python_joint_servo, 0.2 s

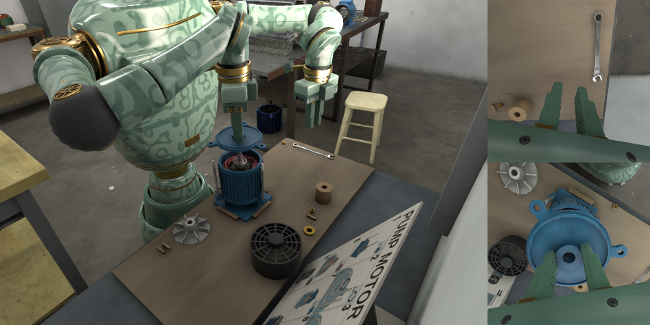R joints 99 24 -77 115 140 -127 94, 404 -63 218, 1 0 -100, -66 75 0, 31. L joints 97 44 -87 113 125 -112 90, 459 180 153, 0 0 -100, 25 97 0, 17. Torso joints 283. Base. Camera 802 -494 553, -54 60 -58, 77 64 -5
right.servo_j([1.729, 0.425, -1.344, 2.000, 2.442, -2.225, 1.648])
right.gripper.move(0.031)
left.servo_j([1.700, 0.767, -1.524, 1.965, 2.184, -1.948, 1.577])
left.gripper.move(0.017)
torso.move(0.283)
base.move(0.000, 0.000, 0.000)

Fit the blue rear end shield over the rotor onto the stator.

right.servo_j([1.688, 0.426, -1.352, 2.003, 2.399, -2.213, 1.636])
right.gripper.move(0.022)
